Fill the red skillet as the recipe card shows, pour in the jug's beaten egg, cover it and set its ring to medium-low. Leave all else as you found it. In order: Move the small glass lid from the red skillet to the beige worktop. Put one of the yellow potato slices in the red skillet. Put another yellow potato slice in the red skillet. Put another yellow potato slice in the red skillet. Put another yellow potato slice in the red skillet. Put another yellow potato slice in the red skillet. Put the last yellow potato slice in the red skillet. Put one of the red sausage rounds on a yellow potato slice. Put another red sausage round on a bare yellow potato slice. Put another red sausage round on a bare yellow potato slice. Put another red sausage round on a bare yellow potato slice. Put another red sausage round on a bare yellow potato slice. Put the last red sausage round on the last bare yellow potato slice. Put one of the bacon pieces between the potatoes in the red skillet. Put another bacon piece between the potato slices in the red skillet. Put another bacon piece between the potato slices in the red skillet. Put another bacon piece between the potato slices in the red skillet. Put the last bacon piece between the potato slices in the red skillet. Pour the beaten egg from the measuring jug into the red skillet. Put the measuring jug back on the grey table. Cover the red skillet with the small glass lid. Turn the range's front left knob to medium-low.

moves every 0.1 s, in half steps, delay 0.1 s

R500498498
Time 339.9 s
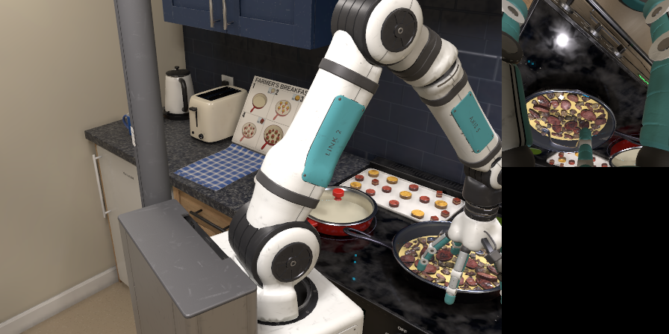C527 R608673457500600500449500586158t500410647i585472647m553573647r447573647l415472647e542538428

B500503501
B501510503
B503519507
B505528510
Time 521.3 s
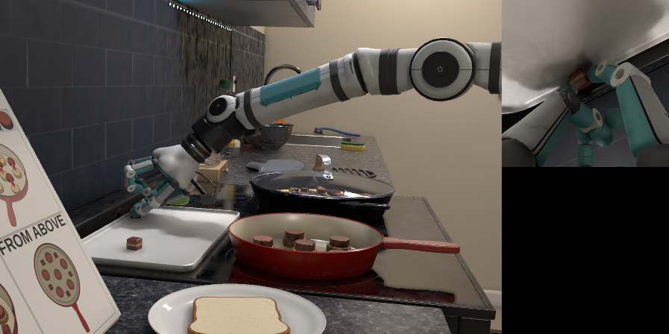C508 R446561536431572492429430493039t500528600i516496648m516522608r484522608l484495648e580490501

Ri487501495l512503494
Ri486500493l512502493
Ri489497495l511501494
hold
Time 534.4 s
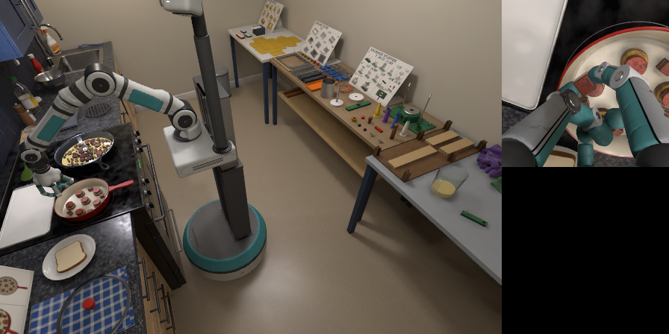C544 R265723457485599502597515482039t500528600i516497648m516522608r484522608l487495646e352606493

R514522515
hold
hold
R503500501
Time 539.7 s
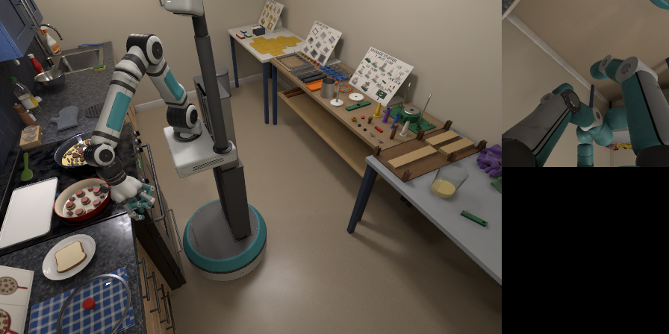C544 R398690398528595485588481544039t500528600i521493647m516522608r484522608l479493647e403584496

R627500532503484488500
R623500542505484488500
R620500546505484488500
R617498543504486489500
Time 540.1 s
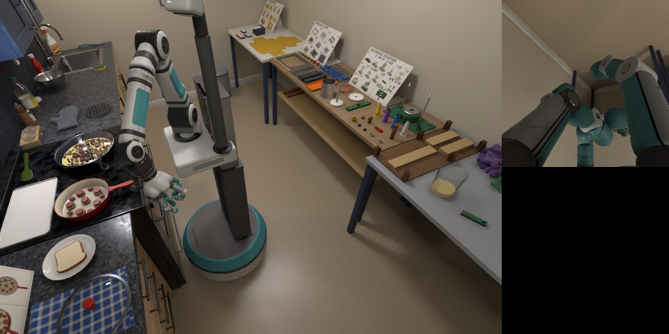C544 R423690405535593491581474552039t500528600i521493647m516522608r484522608l479493647e407583499

R607500541505488491500
R597500539505488493500
R586500534505490493500
R571500528504494494500
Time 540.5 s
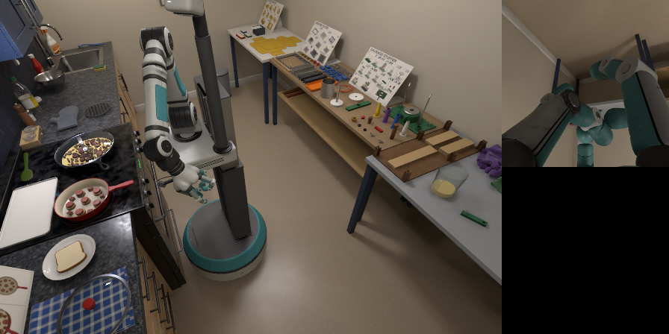C544 R448690414541591499574467559039t500528600i521493647m516522608r484522608l479493647e411582503

R539500516503496496500
R512498507
hold
hold
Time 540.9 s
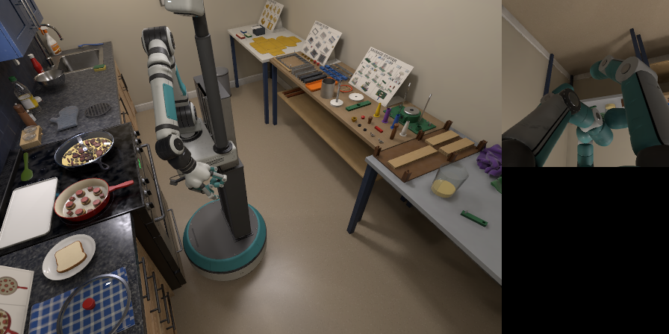C544 R454690417542591501572466560039t500528600i521493647m516522608r484522608l479493647e412582504

hold
hold
R496500500
hold
hold
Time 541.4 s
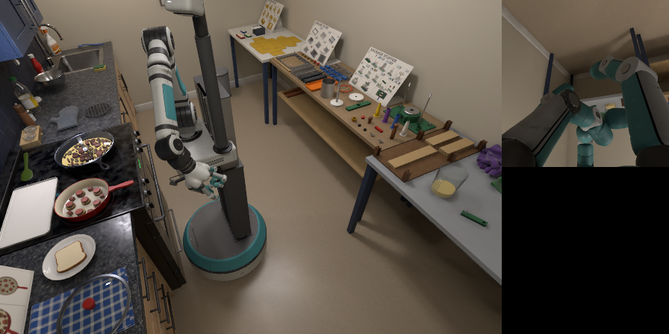C544 R454690416543590501572465560039t500528600i521493647m516522608r484522608l479493647e411582503

R498500501
hold
hold
Rt500497506i503499501m501501504r499501504l497499501
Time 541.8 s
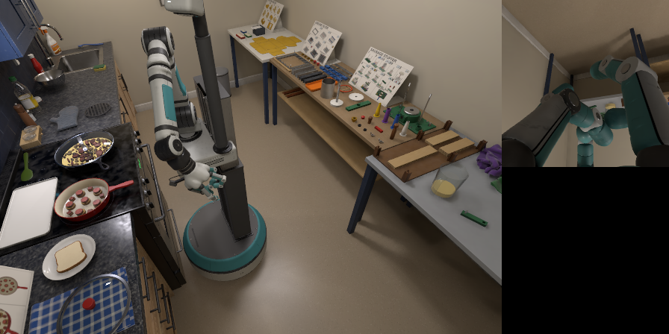C544 R453690416543590501572465560039t500528600i521493647m516522608r484522608l479493647e411582503

Rt500479528i519494505m506508521r494508521l481494505
Rt500437550i537488506m519527537r480527537l462488506
Rt500407541i545485502m529540532r471540532l456485502
Rt500408516i544485496m530541516r470541516l456486496
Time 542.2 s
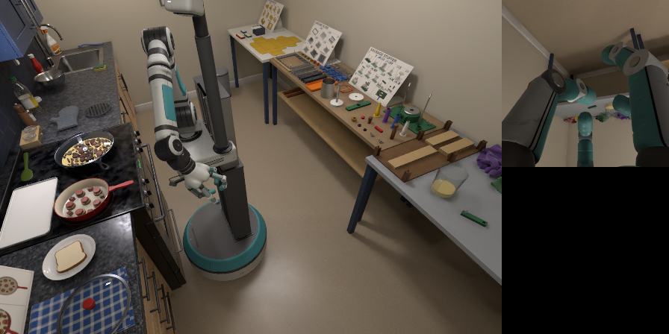C544 R453690416543590501572465560081t500469651i554483654m534547645r466546645l446483653e411582503

Rt500443497i532490493l468490493
Rt500475494
Rt500491496m502503499r498503499l492497497
Rt500495498
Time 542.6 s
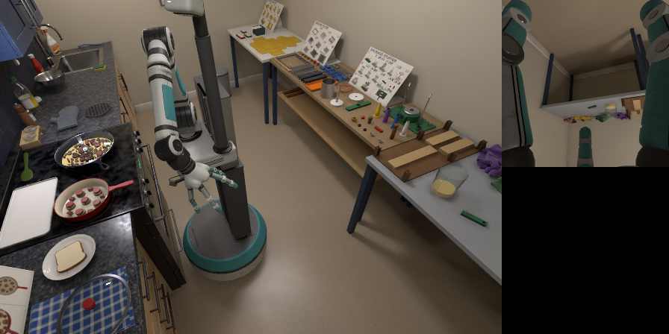C544 R453690416543590501572465560158t500412647i585473647m553572647r447572647l415473647e411582503

B499501501
Rt500499500 B497503504
Rt500501500 B493506509
R501498502 B488510515
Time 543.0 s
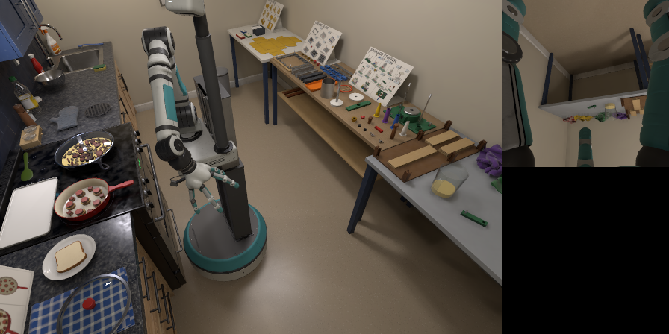C544 R455690416543590501572465560158t500409646i585473647m553572647r447572647l414472646e412582503

B484513520
B481516524
B478519528
B475521532
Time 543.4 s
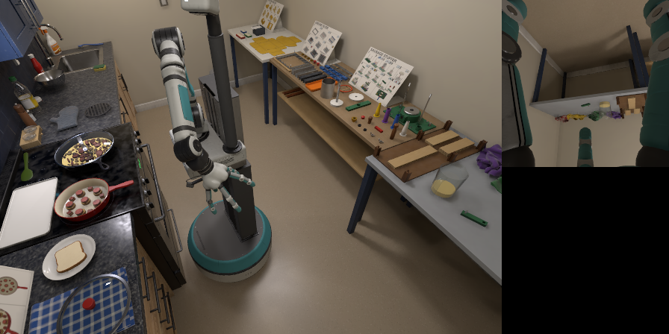C544 R475690416543590505567465566158t500410646i586473647m553572647r447572647l414472646e426582499

B472523536
B469525540
B466528543
B464530545
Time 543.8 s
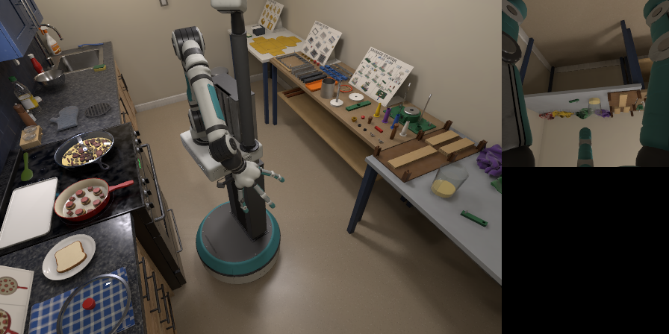C544 R505690419542590510558465573158t500410646i586473647m553572647r447572647l414472646e446582495

B462531548
B461531550
B460532551
B459533552
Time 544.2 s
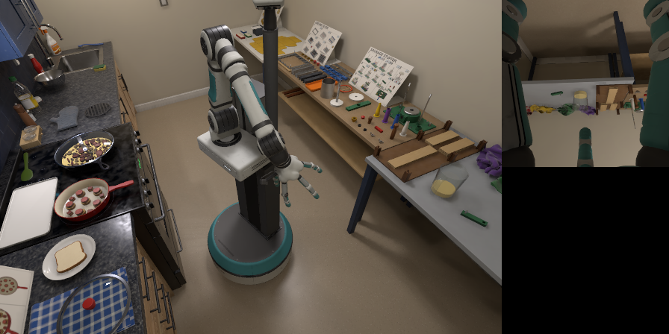C544 R542690427540590516547465581158t500410646i586473647m553572647r447572647l414472646e472582494

B458533552
B458533552
B459533551
B460532550
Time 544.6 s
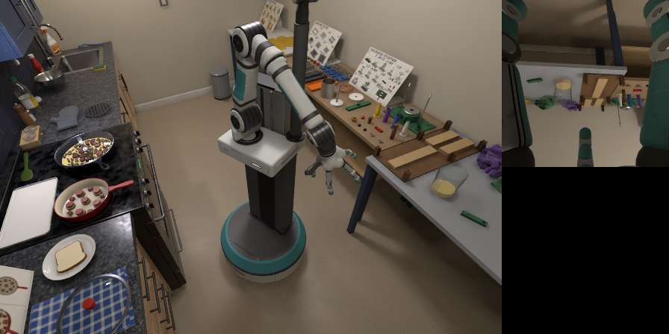C544 R580690443536590522533465588158t500410646i586473647m553572647r447572647l414472646e500582497

B461531549
B463530547
B465529545
B467527542
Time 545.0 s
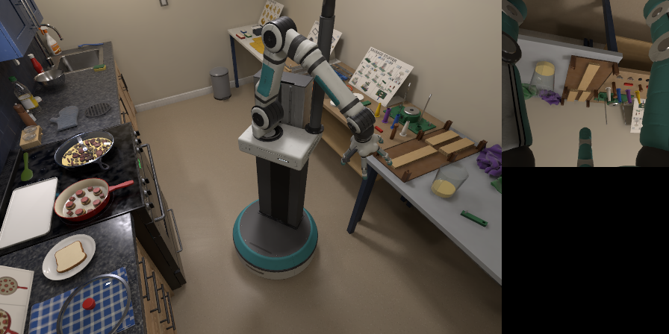C544 R611690462533591527520465592158t500410646i586473647m553572647r447572647l414472646e524582504

B470525539
B473523535
B476520531
B479517527
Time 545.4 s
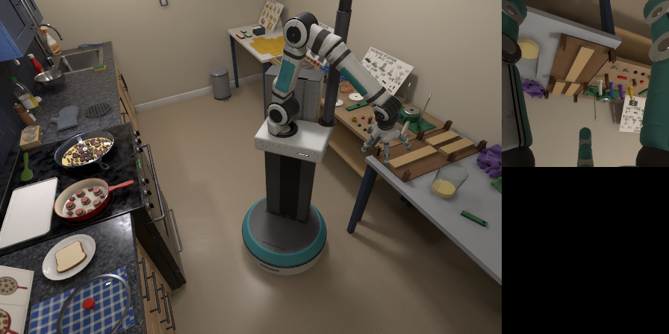C544 R633690479530591531509465593158t500410646i586473647m553572647r447572647l414472646e541582511

B482515522
B486512517
B490508513
B494505508
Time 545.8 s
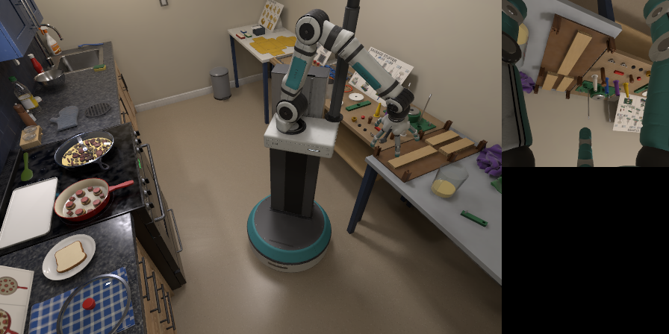C544 R642690488528591532504466594158t500410646i586473647m553572647r447572647l414472646e549582515

hold
hold
hold
hold
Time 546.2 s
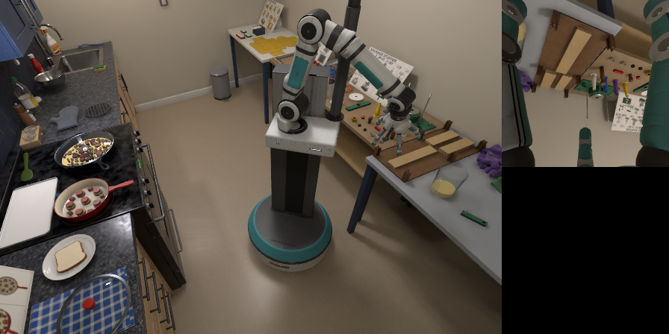C544 R644690489528590532504465594158t500410646i586473647m553572647r447572647l414472646e551582516

hold
R528514498502508504500
R558528492501518506500
R585540487501526511500
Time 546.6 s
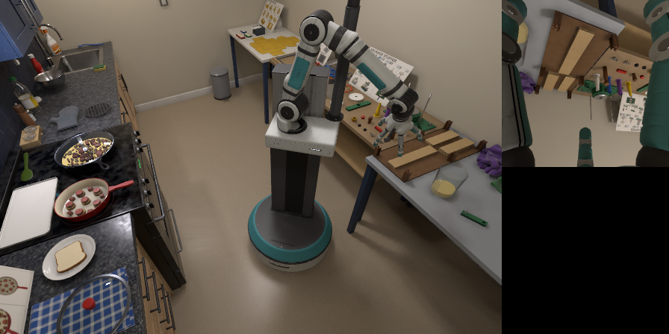C544 R648692489527591532508465593158t500410646i586473647m553573647r447573647l414472646e554583514

R596546487502532513500
R603552488502538513500
R605550487502542513500
R604550485502542513500
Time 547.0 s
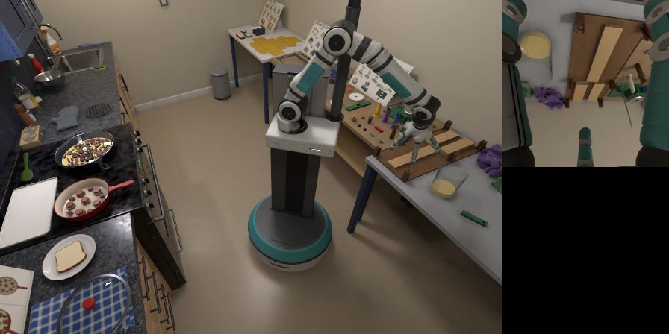C544 R673705485525594526540466585158t500410646i586473647m553573647r447573647l414472646e578593506

R604550485501544511500
R603550488500544509500
R600548487500542509500
R592544488501538506500
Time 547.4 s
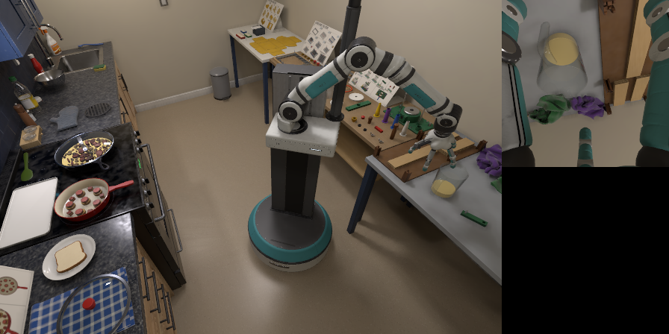C544 R696717482523596519568471568158t500410646i586473647m553573647r447573647l414472646e597609502

R581538489500532504500
R569532491499526503500
R560528491498522501500
R547522492500516500500
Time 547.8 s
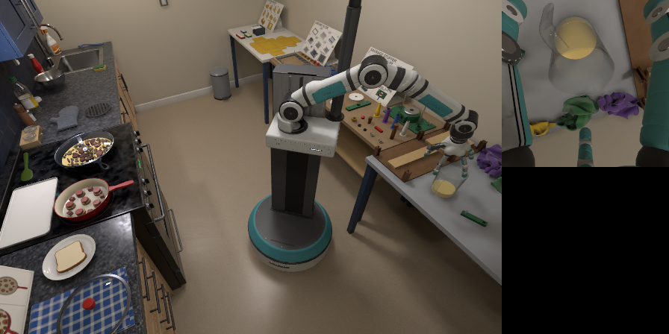C544 R713725479522597514582474552158t500410646i586473647m553573647r447573647l414472646e609624500

R537516493500510500500
R519508497500506500500
hold
R497496499
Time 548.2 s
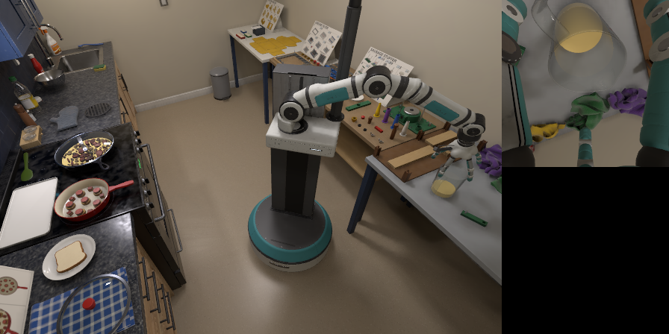C544 R719728479522597513584474547158t500410646i586473647m553573647r447573647l414472646e613631500

hold
Rt500490495i499500499m505506496r495506496l502501499
Rt500484491m505507495r495508495
Ri498500499l503501500
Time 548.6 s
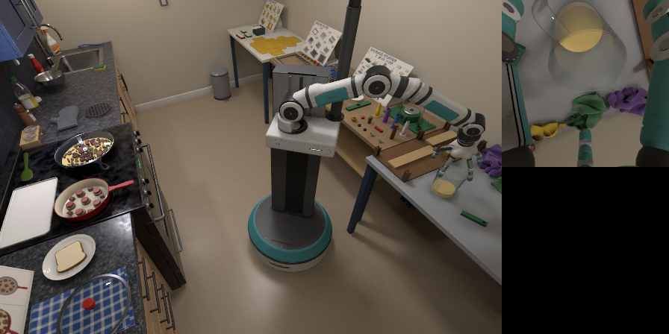C544 R719727478522597513584474547158t500404644i585473646m555575645r445575645l416473646e613631500

Ri496501500r498503498l505502501
Ri495502501l506502501
Ri494502501l506502501
Ri494502500l505501500
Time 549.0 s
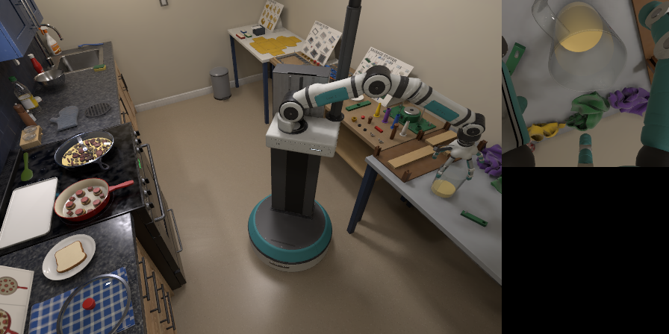C544 R719727478523597513584474547158t500394637i579474647m558579642r442580642l422475647e613631500

Ri495502500l504501500
Ri497501500
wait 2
R501524502
R505548502500498500500
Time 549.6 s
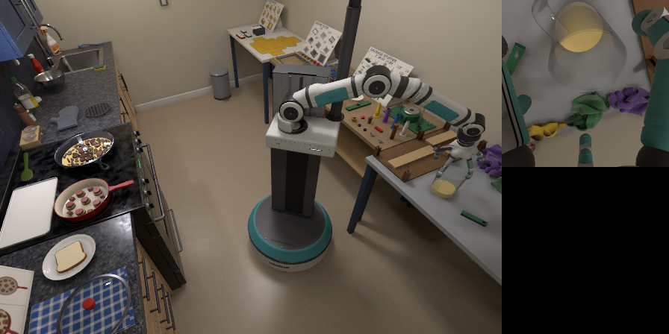C544 R719728478523597513584474547158t500394637i574476647m558579642r442580642l426476647e613632500

R505560502
R501558502499498498500
R498552501
R497542499
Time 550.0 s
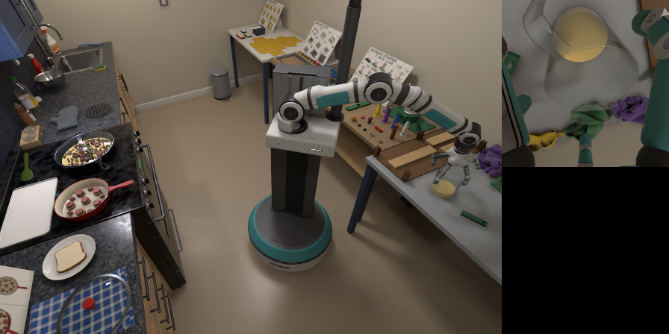C544 R720741479522597513583474549158t500394637i574476647m558579642r442580642l426476647e616640499

R497536499
R496526500
R496514500
R498502501500500500500
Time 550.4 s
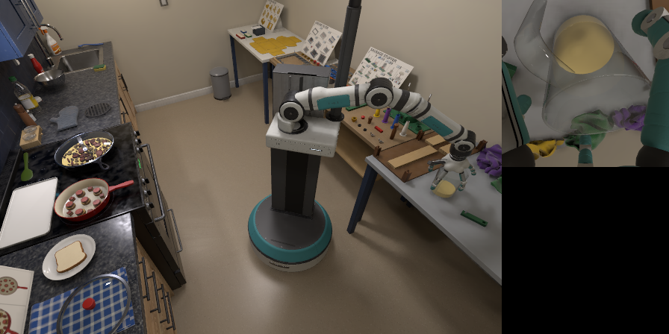C544 R720749479523597513583474549158t500394637i574476647m558579642r442580642l426476647e617643499

hold
hold
Rt500508505i492503500m496494504r504494503l509503500
Rt500516508i482506502m492488506r507490505l518506502
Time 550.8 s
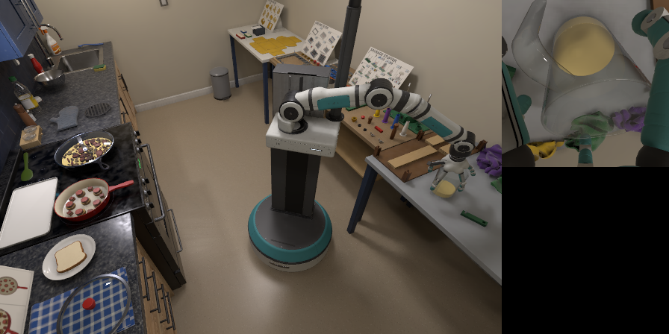C544 R720749479522597513583474549158t500394638i574476647m558579642r442580642l427476647e618644499

Rt500524511i482506502m489485507r511485507l518506502
Rt500524509i485504501m489485506r511485506l515505501
Rt500519506i486504501m489486504r511485505l514505501
Rt500524506i487504500m488485504r512485504l513504500
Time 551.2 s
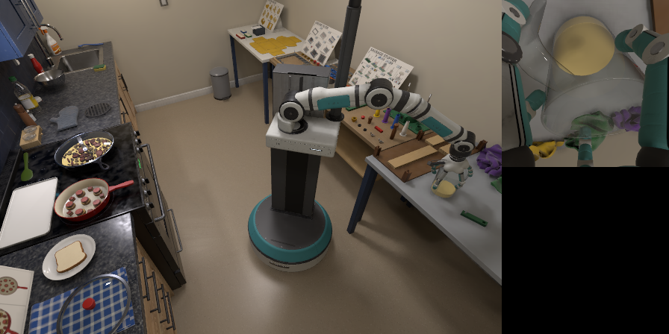C544 R720749479522597513583474549156t500413647i552483649m550567648r449570647l448483649e618644499

Rt500530506i488504500l513504500
Rt500530506i487504500m488486504l514505499
Rt500531506m488485504l513504499
Rt500532505i488502499m488483505r511483505l513502499
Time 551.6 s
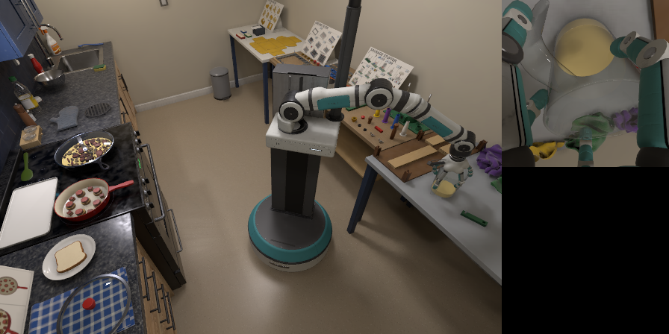C544 R720749479522597512584475549156t500415649i549486650m550570647r449572646l450486650e618644499

Rt500532505i489501499m488481505r512481506
hold
R497494499
R497472499
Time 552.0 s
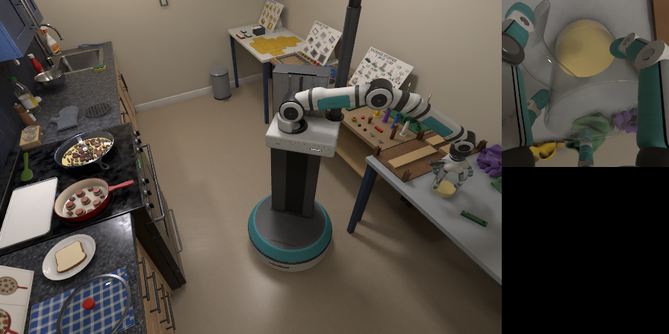C544 R720749479521597512584475549157t500416649i549486650m550571647r449573646l450486650e618644499

R497444499
R489412496
R477394494502502499500
R456386488500504500500
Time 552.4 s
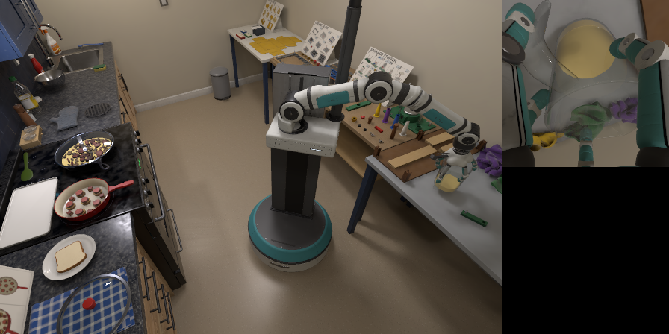C544 R718732478522597513584474548157t500417649i548486650m550571647r449573646l450486650e613632500

R433394481498506501500
R411414472498506501500
R392436466499508503500
R381454462501508502500
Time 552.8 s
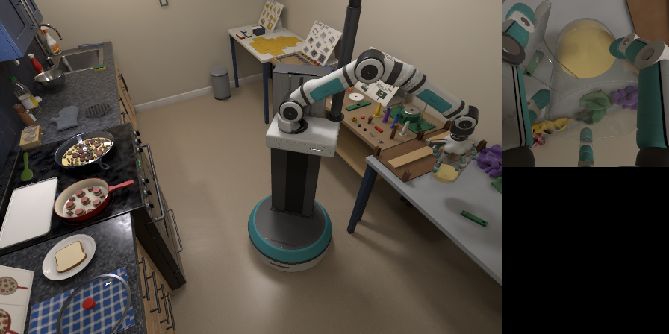C544 R699714472522597510586475544157t500417649i548486650m550571647r449573646l451486650e598610500

R379462461501508502500
R377468462499508503500
R378470464499508503500
R378470464500508504500
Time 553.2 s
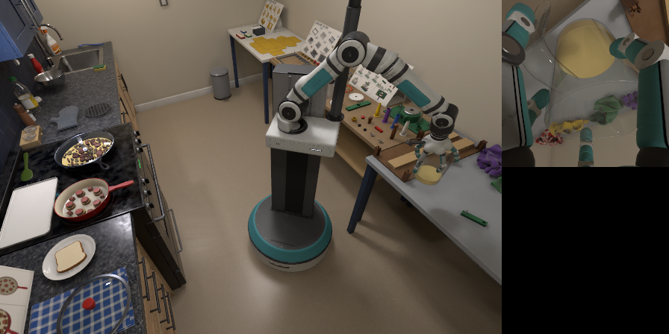C544 R673707464523597508589476539157t500417649i548486650m550571647r449573646l451486650e580595501

R377468462500508504500
R379468461499510503500
R379470461501510502500
R377470462502508504500
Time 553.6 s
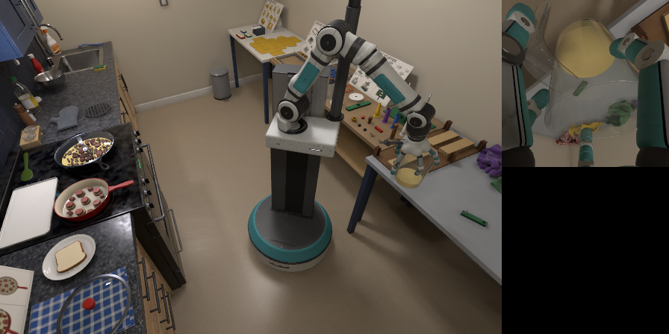C544 R646700455522597507592477532157t500417649i548486650m550571647r449573646l451486650e562587505

R378472459500508504500
R380476454499510503500
R380480450501510502500
R382486444501510502500
